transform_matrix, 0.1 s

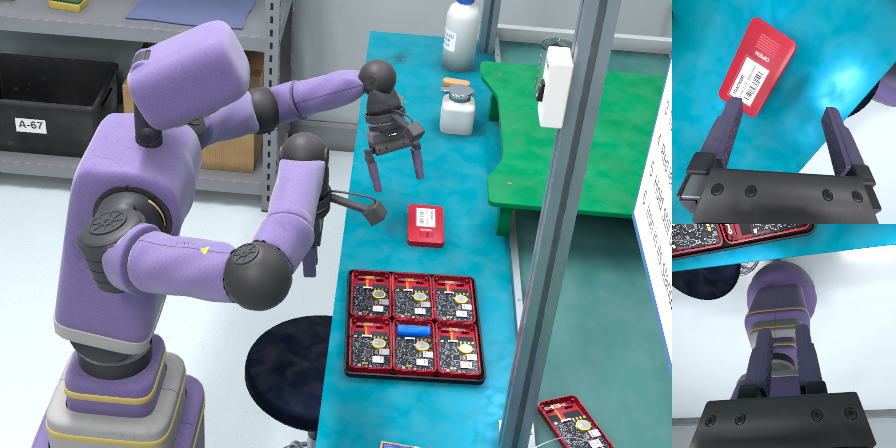R 317 -60 919, 8 0 -100, 2 -100 0, 19. L 437 298 850, 28 -27 -92, -89 -42 -15, 68. Camera 408 -1341 1878, -4 82 -57, 100 8 5
right matrix: 0.996 0.018 0.085 0.317 0.017 -1.000 0.003 -0.060 0.085 -0.002 -0.996 0.919; gripper: 0.019
left matrix: 0.352 -0.893 0.282 0.437 -0.865 -0.425 -0.266 0.298 0.357 -0.150 -0.922 0.850; gripper: 0.068

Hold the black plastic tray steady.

right matrix: 0.989 0.035 0.144 0.342 0.034 -0.999 0.010 -0.074 0.144 -0.005 -0.990 0.870; gripper: 0.000
left matrix: 0.213 -0.966 0.143 0.461 -0.952 -0.238 -0.190 0.294 0.218 -0.096 -0.971 0.831
